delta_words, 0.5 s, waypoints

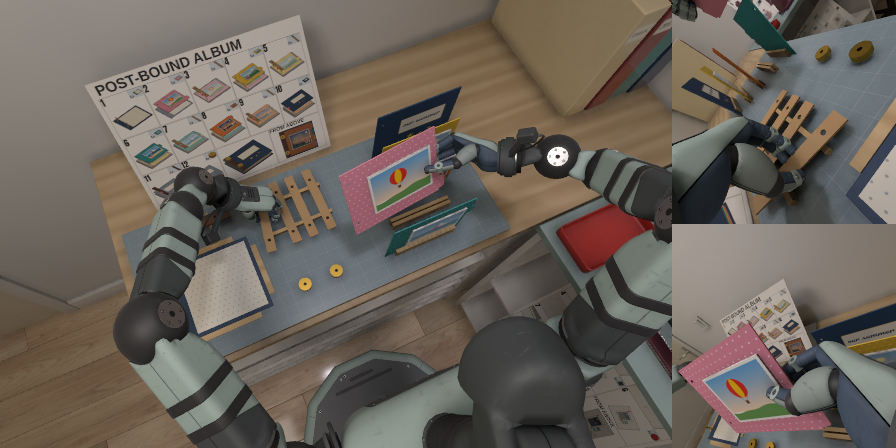R 162 692 379, -88 18 -43, -36 32 87, 0, tips 13 33 104, 18 46 106, 3 46 105, -10 48 103. L -146 908 371, 1 100 0, -97 1 -26, 17, tips 12 -24 105, 20 -53 105, 5 -54 105, -9 -35 49. Base. Camera 952, 1 93 37, 100 -1 0

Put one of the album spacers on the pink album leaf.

R right 0 tipaway 0t501514494i499491497m500495497r500500500 L up 4 tipaway 0 close 15t501494498i500503499m500502499r500499499 B500500500
